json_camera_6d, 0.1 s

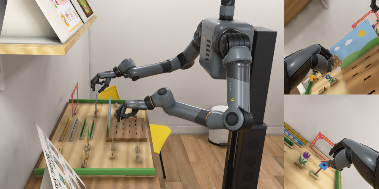R -249 -26 1858, -43 88 22, -89 -36 -28, 18, tips 17 36 123, 26 71 125, 6 71 124, -12 33 67. L -86 114 1501, -50 82 28, 87 48 13, 0, tips 21 -56 115, 25 -67 124, 6 -64 127, -12 -33 68. Base. Camera 704, 3 -95 -31
{"right": {"position": [-0.249, -0.026, 1.858], "rotation": [0.168, 0.318, -0.933, -0.889, -0.360, -0.283], "gripper": 0.018, "thumb": [0.017, 0.036, 0.123], "index": [0.026, 0.071, 0.125], "middle": [0.006, 0.071, 0.124], "ring": [-0.012, 0.033, 0.067]}, "left": {"position": [-0.086, 0.114, 1.501], "rotation": [0.028, -0.313, 0.949, 0.867, 0.481, 0.132], "gripper": 0.000, "thumb": [0.021, -0.056, 0.115], "index": [0.025, -0.067, 0.124], "middle": [0.006, -0.064, 0.127], "ring": [-0.012, -0.033, 0.068]}, "base": [0.000, 0.000, 0.000]}

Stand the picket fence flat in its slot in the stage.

{"right": {"position": [-0.249, -0.026, 1.858], "rotation": [0.168, 0.317, -0.933, -0.889, -0.361, -0.283], "gripper": 0.018, "thumb": [0.017, 0.036, 0.123], "index": [0.026, 0.070, 0.124], "middle": [0.006, 0.071, 0.124], "ring": [-0.012, 0.033, 0.068]}, "left": {"position": [-0.093, 0.109, 1.553], "rotation": [0.032, -0.315, 0.949, 0.867, 0.482, 0.131], "gripper": 0.000, "thumb": [0.024, -0.075, 0.101], "index": [0.024, -0.054, 0.121], "middle": [0.006, -0.055, 0.124], "ring": [-0.012, -0.033, 0.068]}, "base": [0.000, 0.000, 0.000]}
